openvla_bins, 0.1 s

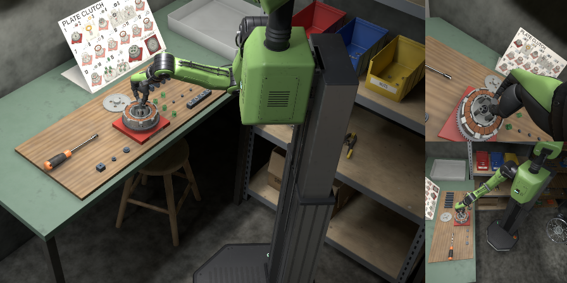R -254 -149 2077, -7 74 67, -69 -52 50, 6, tips 15 32 125, 16 60 125, 6 44 67, -10 41 60. Base. Camera 2317, 4 -73 -69

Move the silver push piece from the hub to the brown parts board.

138 125 133 130 131 133 0 128 128 128 128 128 128 128 128 128 128 128 128 128 128 128
